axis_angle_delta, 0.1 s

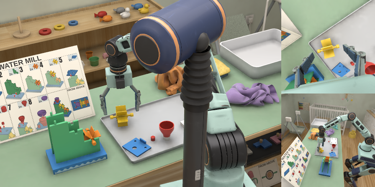R 591 159 74, 0 0 -100, -13 -99 0, 114. Base. Camera -823 464 1070, 81 -22 -54, -29 -96 -3

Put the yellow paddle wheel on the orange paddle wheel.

position: 0.1 0.0 -1.9; rotation: -0.07 0.29 0.95 0.2
base: 0.0 0.0 0.0
